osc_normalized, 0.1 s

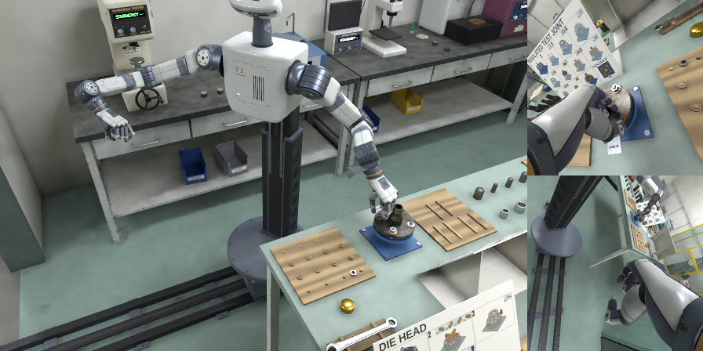R 440 -422 1017, 24 9 -97, -36 93 0, 22, tips 16 21 107, 17 72 108, 7 44 74, -10 40 66, -22 39 60. L 191 561 909, 0 0 -100, -33 -94 0, 16, tips 15 -26 124, 15 -70 126, 6 -43 74, -9 -40 66, -21 -39 60. Base. Camera 1307 775 1906, -67 -41 -61, -52 85 -1

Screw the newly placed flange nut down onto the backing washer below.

[0.000, 0.000, 0.000, 0.000, 0.000, 0.000, 0.54, 0.000, 0.000, 0.000, 0.000, 0.000, 0.000, 0.000, 0.000, 0.000, 0.000, 0.000, 0.000, 0.000, 0.000, 0.000, 0.000, 0.000, 0.000, 0.000, 0.000, 0.000, 0.69, 0.000, 0.000, 0.000, 0.000, 0.000, 0.000, 0.000, 0.000, 0.000, -0.006, 0.000, -0.001, 0.000, 0.000, 0.000, 0.000, 0.000, 0.000]
